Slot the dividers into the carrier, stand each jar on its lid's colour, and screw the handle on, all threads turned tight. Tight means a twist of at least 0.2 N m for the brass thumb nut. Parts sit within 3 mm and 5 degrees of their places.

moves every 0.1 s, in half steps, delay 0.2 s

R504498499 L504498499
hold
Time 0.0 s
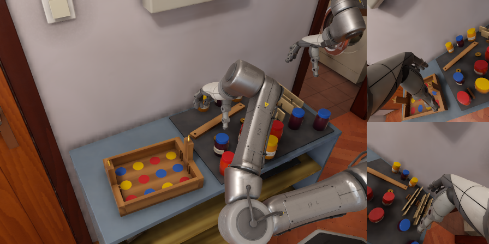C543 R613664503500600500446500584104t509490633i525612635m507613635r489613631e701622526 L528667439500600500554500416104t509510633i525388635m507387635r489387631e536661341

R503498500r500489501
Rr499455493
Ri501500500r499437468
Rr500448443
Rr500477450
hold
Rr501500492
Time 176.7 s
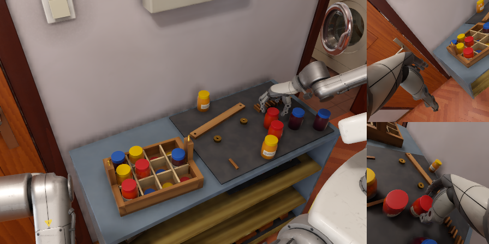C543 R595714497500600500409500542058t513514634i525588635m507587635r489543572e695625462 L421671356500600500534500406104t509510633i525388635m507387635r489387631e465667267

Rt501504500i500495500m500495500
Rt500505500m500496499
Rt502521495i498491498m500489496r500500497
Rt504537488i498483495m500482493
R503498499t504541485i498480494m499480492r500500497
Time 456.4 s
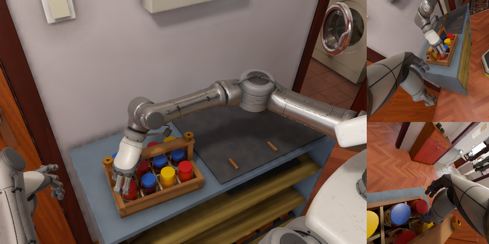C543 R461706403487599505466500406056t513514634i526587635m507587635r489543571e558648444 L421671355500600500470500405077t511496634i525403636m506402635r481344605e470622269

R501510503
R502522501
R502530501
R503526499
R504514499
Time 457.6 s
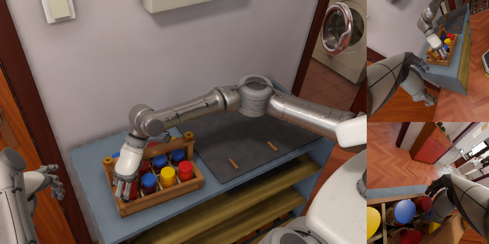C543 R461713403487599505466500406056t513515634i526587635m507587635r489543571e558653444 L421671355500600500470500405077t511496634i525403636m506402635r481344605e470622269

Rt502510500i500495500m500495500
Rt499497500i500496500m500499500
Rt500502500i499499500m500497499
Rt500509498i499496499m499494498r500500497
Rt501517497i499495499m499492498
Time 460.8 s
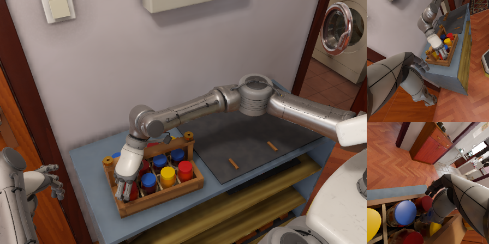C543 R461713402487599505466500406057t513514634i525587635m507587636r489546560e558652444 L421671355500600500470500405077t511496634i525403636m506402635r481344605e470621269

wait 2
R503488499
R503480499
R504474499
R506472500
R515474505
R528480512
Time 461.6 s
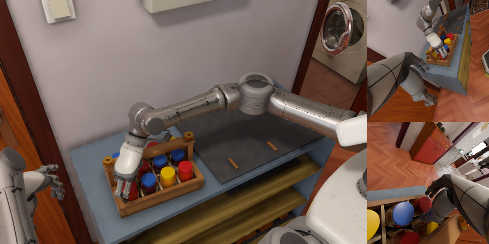C543 R461711402487599505466500406056t513514634i525587635m507587636r489546560e558650444 L421671355500600500470500405077t511496634i525403636m506402635r481344605e470621269

R551488525
R567496533e549492558
R559502530e541496547
R544506520e526500528
R523514508e511506510
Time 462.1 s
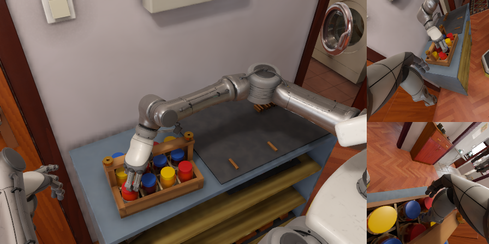C543 R470706407486599505466500406056t513514634i525587635m507587636r489546560e566647454 L421671355500600500470500405077t511496634i525403636m506402635r481344605e470621269

R508520501
R502518501
R504516501
R504512499
R504508499
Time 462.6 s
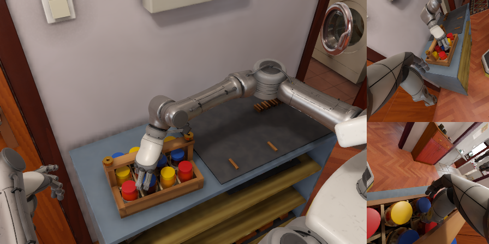C543 R475710410487599505466500406056t513514634i525587635m507587636r489546560e570648459 L421671354500600500470500405077t511496634i525403636m506402635r481344605e470622269

R503504499
hold
hold
hold
Rt501503500i501497500m500496500r500497511
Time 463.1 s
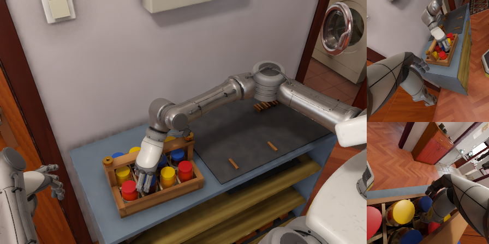C543 R475713410487599505466500406056t513514634i525587635m507587636r489546560e570649459 L421671355500600500470500405077t511496634i525403636m506402635r481344605e470621269

Rt501507500i501493500m500493500
Rt502510500i501490500m500490500
Rt502510500i500494500m500495500
Rt500497500i500495500m500499500
R504496499t500502499i499499500m500497499
R504494501t501509498i499496499m500494498r500501498
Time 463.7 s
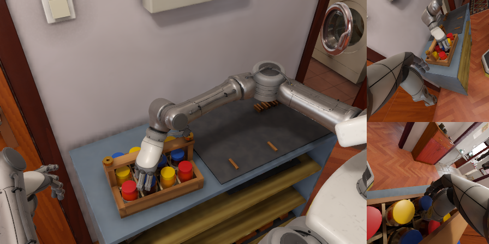C543 R476713410487599505466500406043t514521634i526579635m507580636r489543571e570649459 L421671355500600500470500405077t511496634i525403636m506402635r481344605e470621269

R502492501t501517497i499495499m500492498r500500497
R503492497t501517497i499493499m500492498r500500497
R506496494t501517497m500491498r500500497
R506500496t501516497i499492498r500500497
R503502499t501516497r500500497
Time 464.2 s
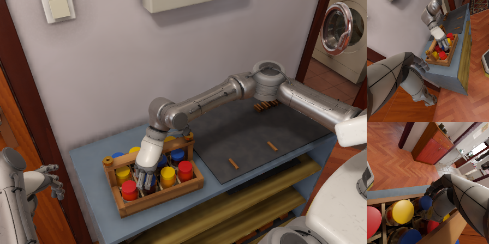C543 R476712410487599505466500406041t514522634i525578635m507579635r489543568e570649459 L421671355500600500470500405077t511496634i525403636m506402635r481344605e470621269

R503504499t501516497r500501497
R503504499t501516497r500501497
Rt501516497r500501497
Rt501516497
Rt501516497r500501498
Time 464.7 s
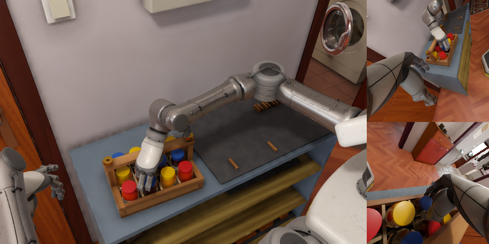C543 R476713409487599505466500406040t514521634i525577635m507578636r489544563e570649459 L421671355500600500470500405077t511496634i525403636m506402635r481344605e470621269

Rt501516497i500493499
Rt499491500i500505500m500505500r500501499
Rt498487499i499505500
Rt498487499i498505500
Rt499493500i499506500m500505500
Rt500502501i500506500m500505500
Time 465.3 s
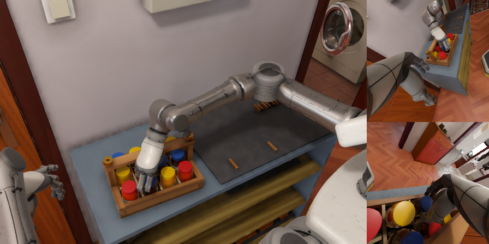C543 R476713409487599505466500406053t512512633i525581635m507582636r489546560e570650459 L421671355500600500470500405077t511496634i525403636m506402635r481344605e470622269

Rt501505501i501504500m500503500
Rt501505500
Rt501503500
hold
Rt500501500
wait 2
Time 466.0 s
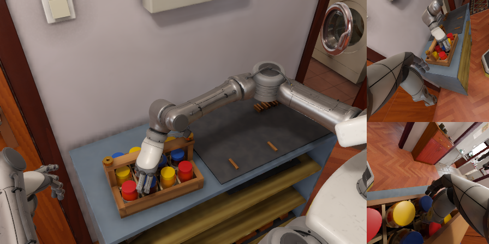C543 R476713409487599505466500406057t513514634i525587635m507587636r489546560e570650459 L421671355500600500470500405077t511496634i525403636m506402635r481344605e470621269

R504488499
R504480499
R504474499
R506472500
R515474505
R528482512e518484515
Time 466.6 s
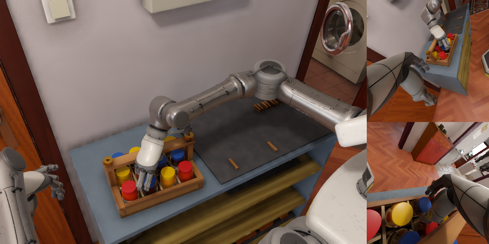C543 R476710409487599505466500406056t513514634i525587635m507587636r489546560e571648459 L421671355500600500470500405077t511496634i525403636m506402635r481344605e470621269

R551490525
R569494531
R562502529
R544508520
R522516510
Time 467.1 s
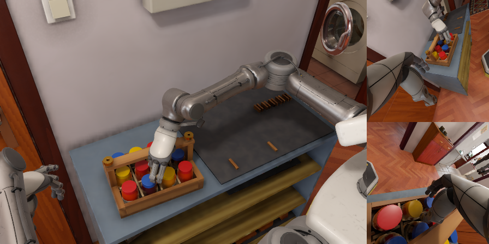C543 R486706414487599505466500406056t513514634i525587635m507587636r489546560e580644466 L421671355500600500470500405077t511496634i525403636m506402635r481344605e470621269

R508518503e500508500
R503518499
R503516499
R504512499
R504508499
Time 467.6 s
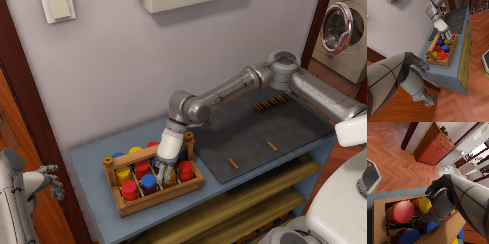C543 R491711417487599505466500406056t513514634i525587635m507587636r489546560e584646470 L421671355500600500470500405077t511496634i525403636m506402635r481344605e470621269

R503504499
hold
hold
hold
R504498501t500502500i501498500m500498500r500497511
Rt501505500i501495500m500494500
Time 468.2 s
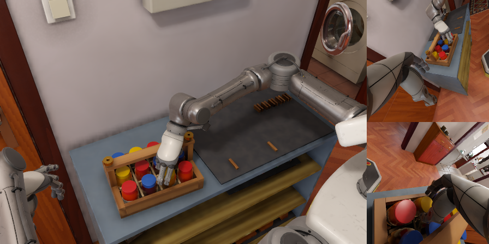C543 R491713417487599505466500406056t513514634i525587635m507587636r489546560e584647470 L421671355500600500470500405077t511496634i525403636m506402635r481344605e470621269

Rt501508500i500492500m500491500
Rt502510500i500490500m500495500
Rt501505500i500495500m500494500
R503496499t500498500i500499500m500499499
R503494499t500505499i499499500m500496499
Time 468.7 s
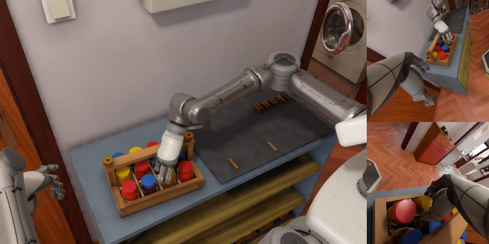C543 R491713417487599505466500406043t514520634i526579635m507580636r489543571e584647470 L421671355500600500470500405077t511496634i525403636m506402635r481344605e470621269

R503492499t501512498i499496499m500494498r500500497
R503492497t501518497i499493499m500493498
R502496494t501516497m499492498r500500497
R502500494t501516497i499492499m499491498r500500497
R503504497t501516497r500500497
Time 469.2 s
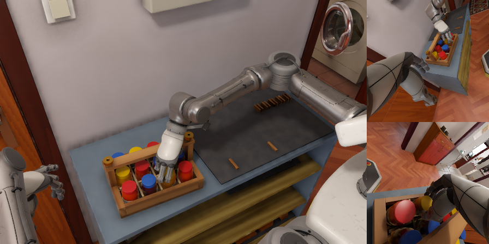C543 R491712417487599505466500406041t514521634i525578635m507579635r489543569e584647470 L421671355500600500470500405077t511496634i525403636m506402635r481344605e470621269

R503504499t501515497r500500497
R503502499t501516497r500501497
R504502499t501516497r500501497
Rt501516497r500501497
Rt501516497r500501498
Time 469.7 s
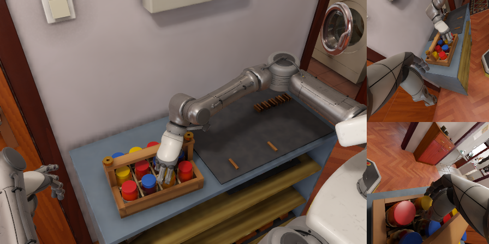C543 R491713416487599505466500406040t514522634i525578636m506579636r489543564e584647469 L421671355500600500470500405077t511496634i525403636m506402635r481344605e470621269

Rt500516497
Rt499491500i500505500m500505500r500501499
Rt498487499i499506500
Rt498487499i499506500
Rt499493500i500506500m500505500
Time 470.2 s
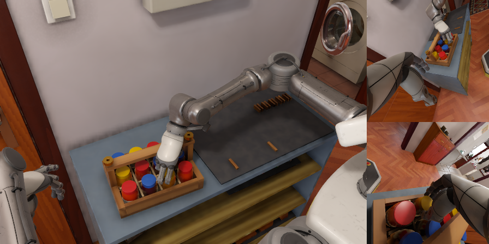C543 R491713416487599505466500406042t514521634i525578635m506579636r489545561e584647469 L421671355500600500470500405077t511496634i525403636m506402635r481344605e470621269

Rt500502501
Rt501505501
Rt501505500
hold
hold
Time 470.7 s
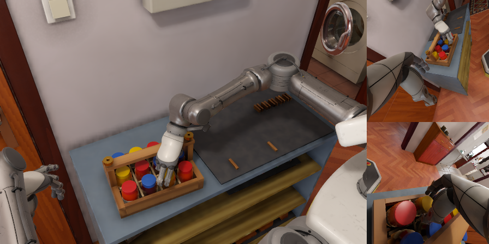C543 R491713416487599505466500406059t512512634i525587635m506587636r489545561e584647469 L421671355500600500470500405077t511496634i525403636m506402635r481344605e470621269

hold
R503474499
R503452499
R503442499e499472497
R504442501e499466496
R504442501
R503444499
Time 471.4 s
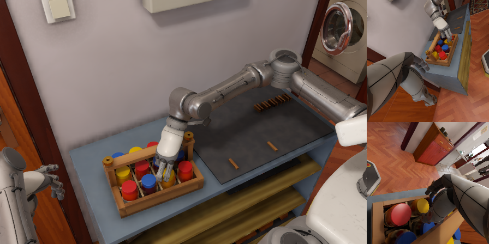C543 R491707416487599505466500406056t513514634i525587635m506587636r489545561e584643469 L421671355500600500470500405077t511496634i525403636m506402635r481344605e470621269

R503442499
R503446499
R504466501
hold
hold
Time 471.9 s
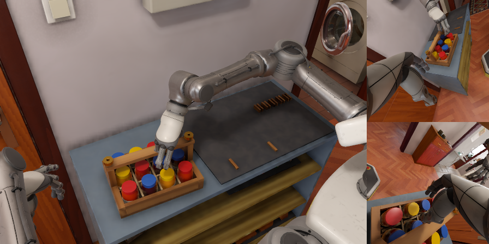C543 R491690416487599505466500406056t513514634i525587635m506587636r489545561e585635469 L421671355500600500470500405077t511496634i525403636m506402635r481344605e470621269

hold
R503498499
hold
hold
R503498499
hold
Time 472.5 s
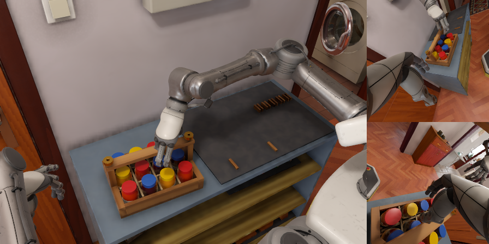C543 R491689416487599505466500406056t513514634i525587635m506587636r489545561e585635469 L421671355500600500470500405077t511496634i525403636m506402635r481344605e470621269

hold
R506474494t500499500i501502500m501502500r500498508e496482494
R511450483498500499500t499495500i501505500m501505500e496472492
R523436459497500497500t499494500i500506500m500506500e498460489
R537436439498500493500r500500504
R546442421497500490500i500502500r500500503
R549456411495500490500
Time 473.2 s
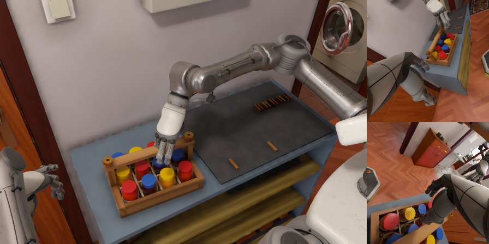C543 R493681412488599504466500406065t512510634i526591636m507591636r489543568e586629467 L421671355500600500470500405077t511496634i525403636m506402635r481344605e470621269

R552466410495500490500e490464480
R550470414495498490500e489462477
R540476430496498492500
R532482448496500494500
R518490473
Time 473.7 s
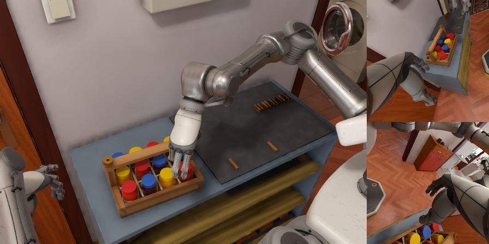C543 R504670391496600502466500406069t512508634i526593636m507593636r489543571e585617463 L421671355500600500470500405077t511496634i525403636m506402635r481344605e470621269

hold
R502498501500500500500
R502498501
hold
hold
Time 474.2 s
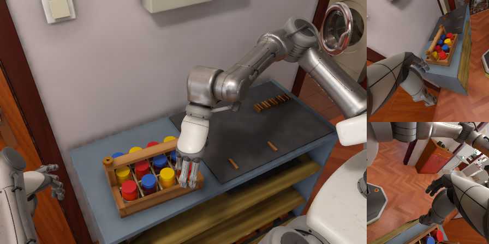C543 R509667382499600500466500406069t512508634i526593636m507593636r489543571e584614461 L421671355500600500470500405077t511496634i525403636m506402635r481344605e470621269

hold
hold
hold
hold
hold
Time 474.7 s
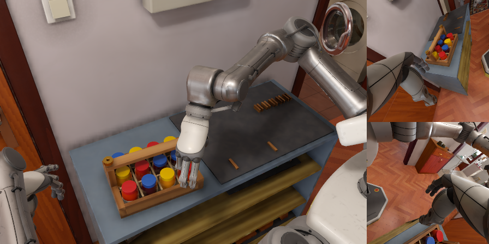C543 R509667382500600500466500406069t512508634i526593636m507593636r489543571e584614461 L421671355500600500470500405077t511496634i525403636m506402635r481344605e470621269

hold
hold
hold
hold
hold
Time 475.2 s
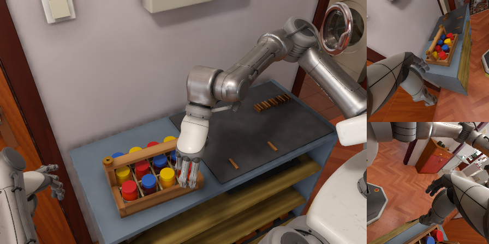C543 R509667382499600500466500406069t512508634i526593636m507593636r489543571e584614461 L421671355500600500470500405077t511496634i525403636m506402635r481344605e470621269

done
